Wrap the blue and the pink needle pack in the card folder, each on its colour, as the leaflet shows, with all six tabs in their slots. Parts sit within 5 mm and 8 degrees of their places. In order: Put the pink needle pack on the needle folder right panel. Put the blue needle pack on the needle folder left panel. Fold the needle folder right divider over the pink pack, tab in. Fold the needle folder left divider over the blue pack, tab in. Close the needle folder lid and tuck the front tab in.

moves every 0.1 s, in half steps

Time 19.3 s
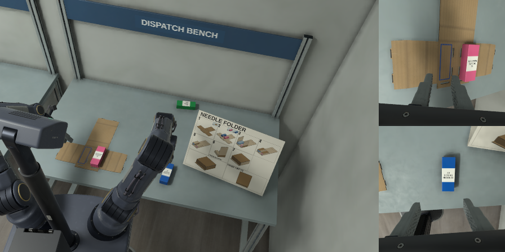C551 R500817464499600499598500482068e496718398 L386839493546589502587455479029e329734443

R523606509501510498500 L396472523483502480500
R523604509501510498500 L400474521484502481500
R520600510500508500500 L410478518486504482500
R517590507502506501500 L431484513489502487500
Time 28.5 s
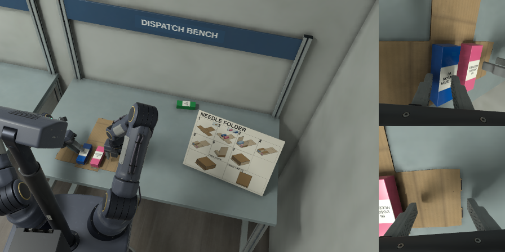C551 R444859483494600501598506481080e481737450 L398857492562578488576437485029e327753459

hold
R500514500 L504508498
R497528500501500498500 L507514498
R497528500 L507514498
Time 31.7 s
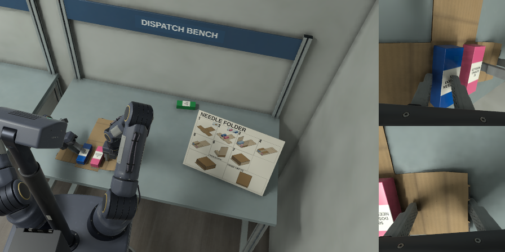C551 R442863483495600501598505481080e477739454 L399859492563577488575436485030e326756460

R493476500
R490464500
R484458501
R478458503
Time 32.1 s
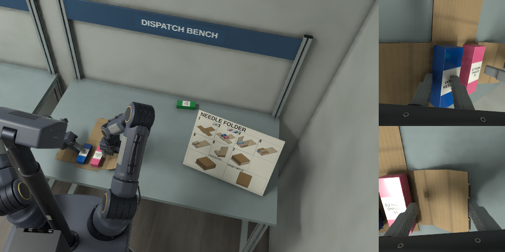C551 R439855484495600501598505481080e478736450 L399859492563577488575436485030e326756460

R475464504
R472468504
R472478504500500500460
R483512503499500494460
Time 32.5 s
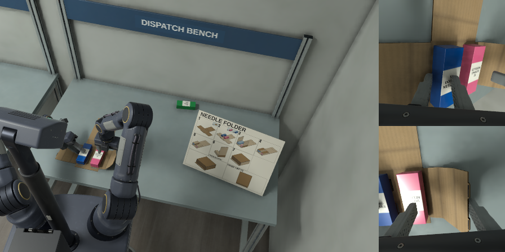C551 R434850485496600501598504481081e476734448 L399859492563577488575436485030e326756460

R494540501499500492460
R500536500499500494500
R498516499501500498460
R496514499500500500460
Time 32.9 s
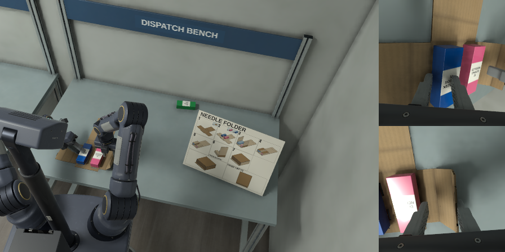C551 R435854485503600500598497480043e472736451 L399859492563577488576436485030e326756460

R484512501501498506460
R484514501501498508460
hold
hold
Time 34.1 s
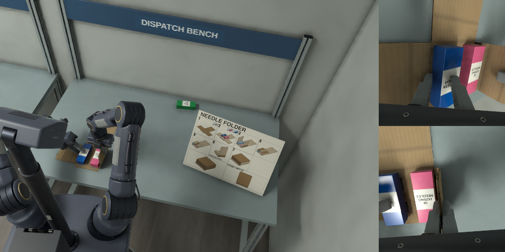C551 R428848486502600500598498481002e469734450 L399859492563577488575436485030e326756460

R487496501
hold
hold
hold
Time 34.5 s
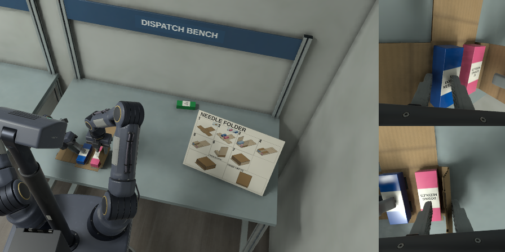C551 R426848486501600500598499481030e469734450 L399859492563577488575436485030e326756460

R501496498
R504482498
R507464498
R515444496
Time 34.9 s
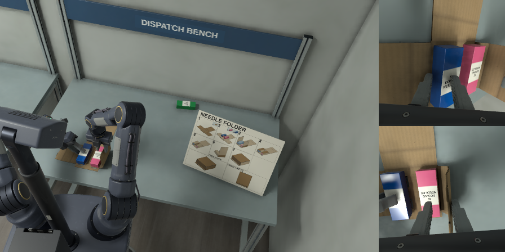C551 R427843486501600500598500481030e470733448 L399859492563577488575436485030e326756460

R526436495500500500540
R553454489e548478461
R576484484
R590502482
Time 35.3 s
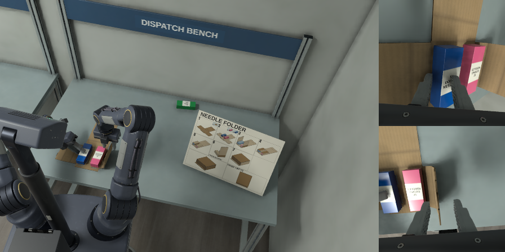C551 R439835484501600500598500481044e479728440 L399859492563577488575436485030e326756460

R593512482499500502500
R577532483500500503500
R557552487502500504500
R536554492500500503500
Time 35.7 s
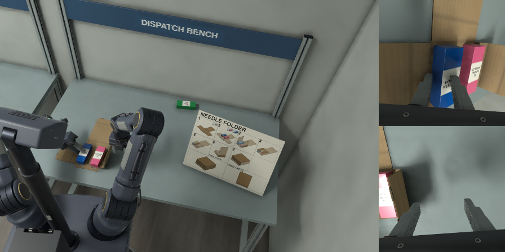C551 R454843481498600501598502481070e487728436 L399859492563577488575436485030e326756460

R515540496499500504500
R472508504501500506500
R430476511501500508500
R409468515503500512500
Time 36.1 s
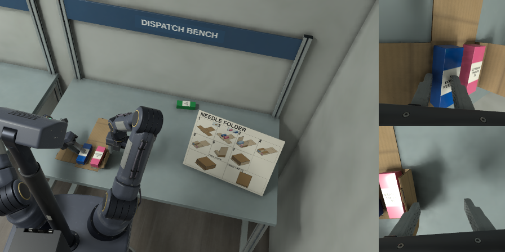C551 R445843483493600501598507481070e486730439 L399859492563577488575436485030e326756460

R417480516503500512500
R422508515504500515500
R427532511504500518500
R441548509505500524500
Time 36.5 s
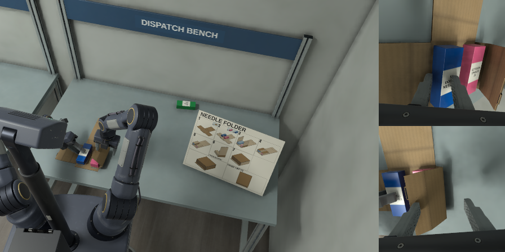C551 R429847486481598504596519482070e481732445 L399859492563577488575436485030e326756460

R455554507505500526500e517546545
R469548505505500521500
R475536504502500511500
R473520503498500499500
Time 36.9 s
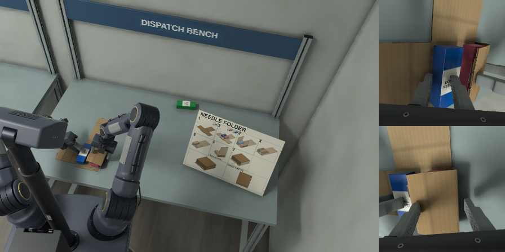C551 R422856487470595506593531482070e482740453 L399859492563577488575436485030e326756460

R475508504498500489500
R483504503498500486500
R497508500499500487500
R515510496498500486500
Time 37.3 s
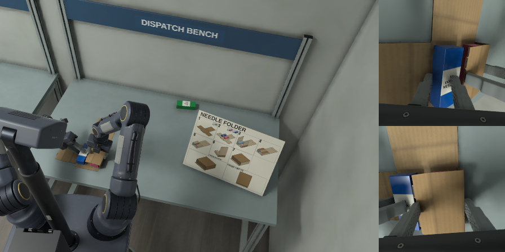C551 R419857488479598505596522482070e473740455 L399859492563577488575436485030e326756460

R525508493496500485492
R512504497496500482500
R496502499497500480500
R487506501497500483500
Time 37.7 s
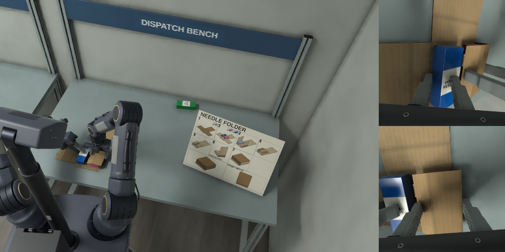C551 R421858487490599502598510481064e467740455 L399859492563577488575436485030e326756460

R486510502496500485500
R490512500497500488500
R496514499500500490500
R501512498500500493500
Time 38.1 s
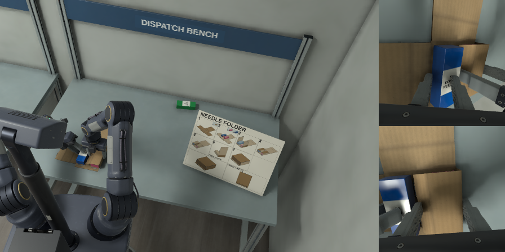C551 R419860488500600501598500481063e459741456 L399859492563577488575436485030e326756460

R507508498500500497490
R508504496499500504490
R508502496501500508483
R505498496502500511500
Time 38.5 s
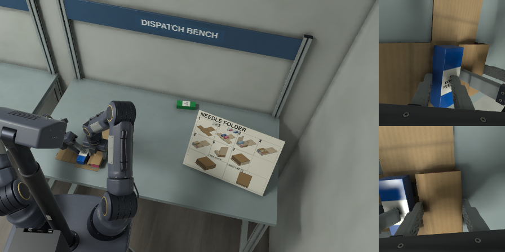C551 R420860488496600501598504481055e461741456 L399859492563577488575436485030e326756460

R504496498503500512500
hold
hold
R498500499500500500500
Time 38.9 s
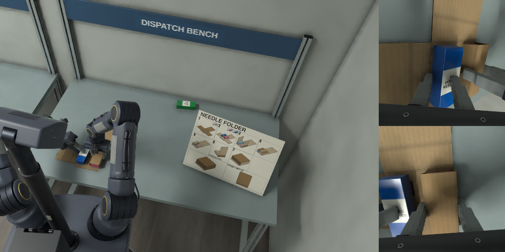C551 R420860488491600502598509481048e464740456 L399859492563577488575436485030e326756460

hold
hold
hold
R497504500500500497500
R497510500499500492500
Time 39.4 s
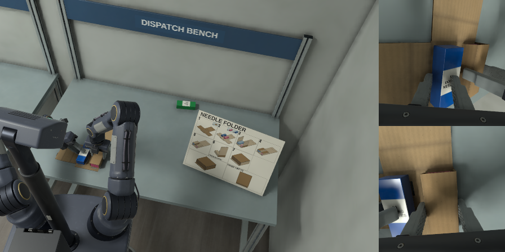C551 R420860488492600502598508481048e464741456 L399859492563577488575436485030e326756460

R497514500497500490500
R498516499498500493500
R498514499500500497500
R498510499501500498514
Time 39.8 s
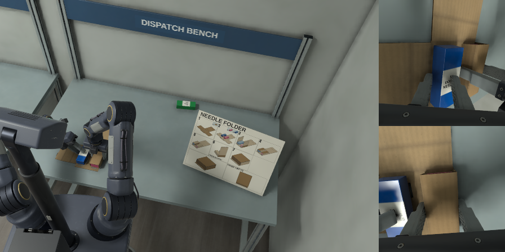C551 R420861488497600501598503481049e460742457 L399859492563577488575436485030e326756460

R498508499500500500511
hold
hold
hold
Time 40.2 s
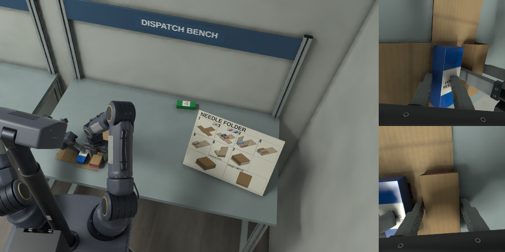C551 R420862488497600500598503481060e460742457 L399859492563577488575436485030e326756460

hold
R501494498
R501478498500500497500
R501462498
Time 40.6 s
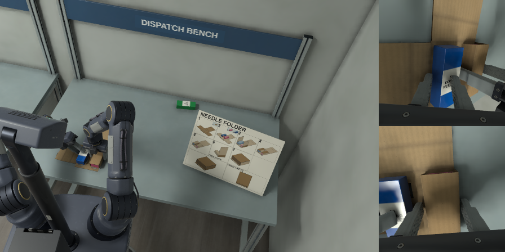C551 R420861488498600500598502481060e460741457 L399859492563577488575436485030e326756460

R501452498500500497500
R502454497500500497500
R501472498
R501488498
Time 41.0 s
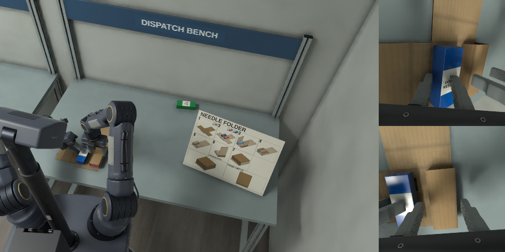C551 R420852488500600500598500481060e461737453 L399859492563577488575436485030e326756460

hold
hold
R501500498502500504475 L502506497
R504500498502500511500 L502502497
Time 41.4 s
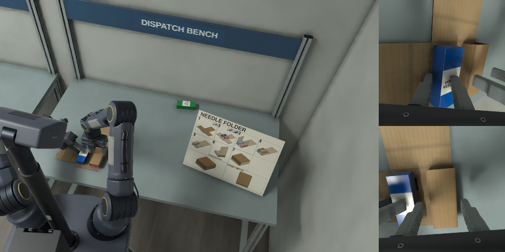C551 R420852488499600500598501481060e462737452 L399859492563577488575436485030e326756460

R508498499503500522500 L498492499
R511498496506500529500 L493480500
R511496496507500535500 L480464500501500506500
R511496496507500538500 L466458502503500510540
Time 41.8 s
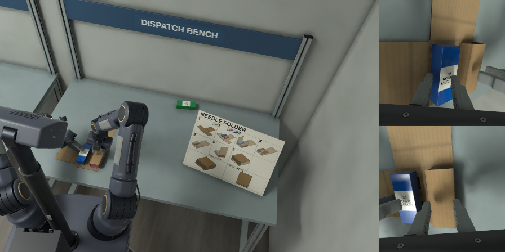C551 R421852487479598504596521481035e475736451 L397855492561578488577438485029e326752458

R512498497507500538500 L461466506504502518540
R511498496507500538500 L464480506505502526540
R511498496507500538500 L466492505505500534540
R511500496507500538500 L468500503507500538531
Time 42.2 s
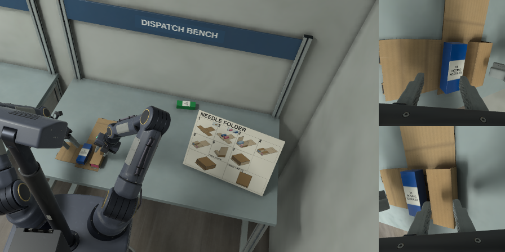C551 R423851487457590508588544483035e495743450 L390851493550586490585450483056e332742453

R507510498506500532500 L469504505507500538500
R501518498505500524500 L471504506507500538500
R497522500502500514500 L469506505507500538500
R496520499 L470510503508500536500
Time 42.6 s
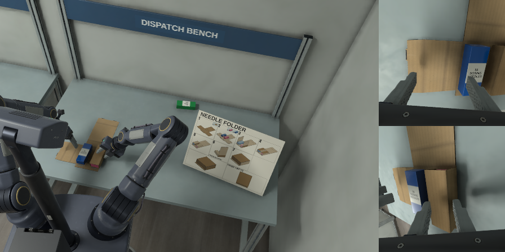C551 R424855487439578512577562485035e510756450 L382852495521598496596479481080e346735452

R497512498 L475520504507500528500
L480530503503500520500
L487532501502500511500
L494526498
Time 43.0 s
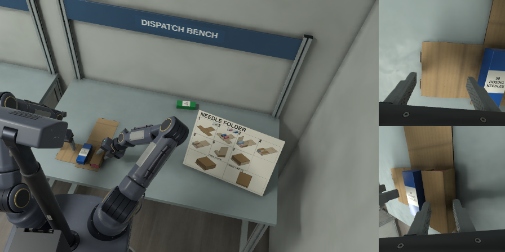C551 R424856487438578512576563485035e510757451 L378857496505600499598494481080e354736454

L498514496
hold
hold
hold
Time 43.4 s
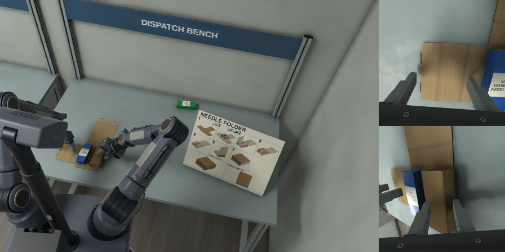C551 R424856487439578512577563485035e510757451 L378859496505600499598495480080e355737455

R496508499 L498514499
R490514500 L498528499
R490516500 L500528500
R494510498502500501500 L503516500
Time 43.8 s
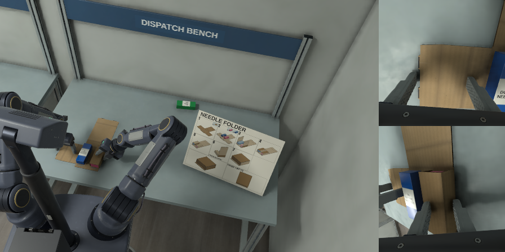C551 R422858487438578512576563485035e508758453 L378864496505600499598495480080e356739458

R498508499 L505506496
R497510498 L508506496
L511504496
R497510498 L514504495
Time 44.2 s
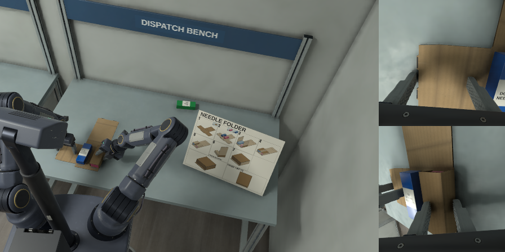C551 R422859487437577513576564486035e509760453 L379864496504600500598496480081e357739458

hold
L509502494
L508496496
L505488496
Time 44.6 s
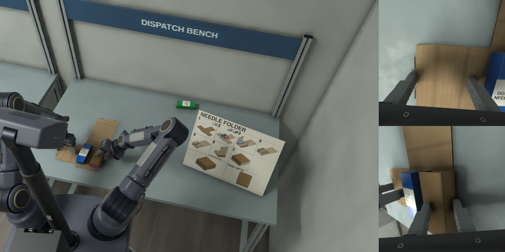C551 R422859487437577513575564486035e510760453 L379864496504600499598496480081e358739458

L508480496
L508476496
L511472496
L514472495
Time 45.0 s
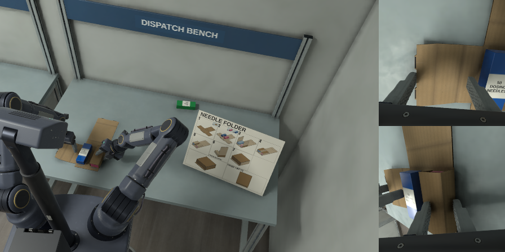C551 R422859487437577513575564486035e510760453 L380859495504600499598496481081e357737455

L516470495
L519472494
L522472494
L523476492
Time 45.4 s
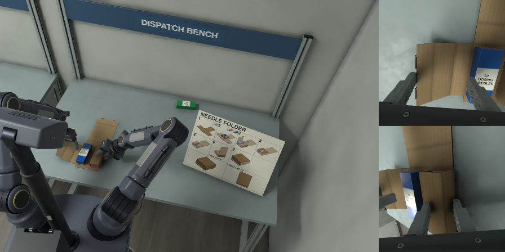C551 R422859487437577513575564486035e510760453 L383853495504600500598496481081e357734452

L526478492
L522482494
L497494498
L469510505
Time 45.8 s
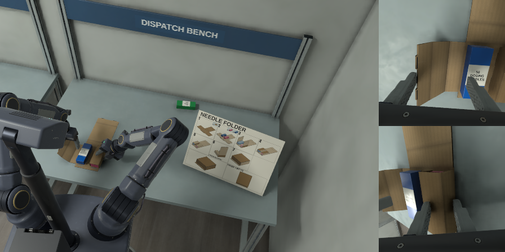C551 R422859487437577513575564486036e510760453 L384851495505600499598495480080e358732450

L461530506
L469546505
L482552501
L493550500
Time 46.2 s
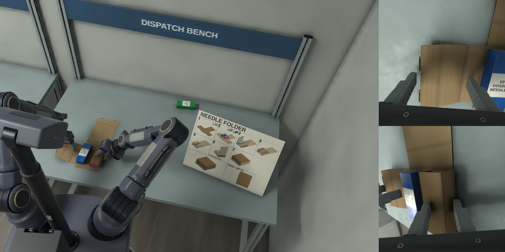C551 R422859487437577513575564486036e510760453 L378861496505600499598495480080e355737455

L505532496
L512510497
L512488497
L507474498
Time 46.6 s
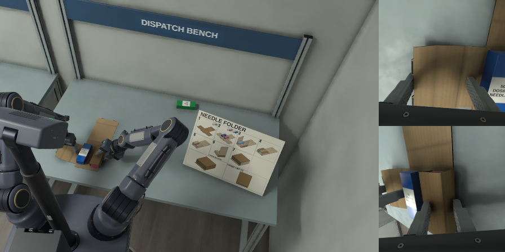C551 R422859487437577513575564486036e510760453 L381862495505600499598495480080e357739457

L508462496
L514458495
L522458494
L525462493
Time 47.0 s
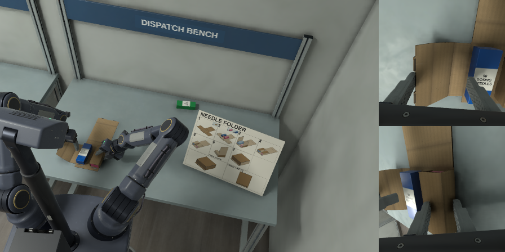C551 R422859487437577513575564486036e510760453 L383855495505600499598495481080e357734453

L528468493
L528480493500500500460
L518510496501500506460
L506540499501500508460
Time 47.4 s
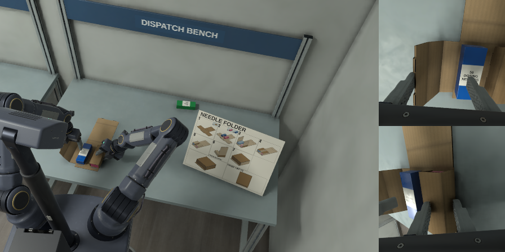C551 R422859487437577513575564486036e510760453 L388852494502600500598498481077e361732451

L501536498501500506500
L502518497500500503460
L500504497500500500460
L498500499501500498460
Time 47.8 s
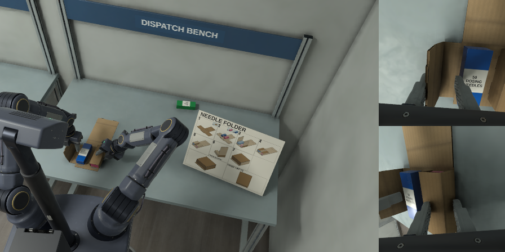C551 R422859487437577513575564486036e510760453 L388856494500600500598500481038e365734453

hold
L498500499500500500500
hold
hold
